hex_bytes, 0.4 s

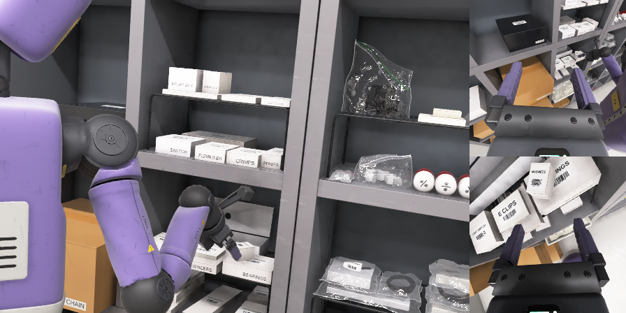R 8 369 1052, 33 69 65, 71 26 -65, 68. L -549 19 948, 77 8 64, 63 12 -77, 68. Camera 1420, 1 16 99, 100 -9 0

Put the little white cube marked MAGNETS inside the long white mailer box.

7DD7739BE4D39BB81B000800800800800800800000
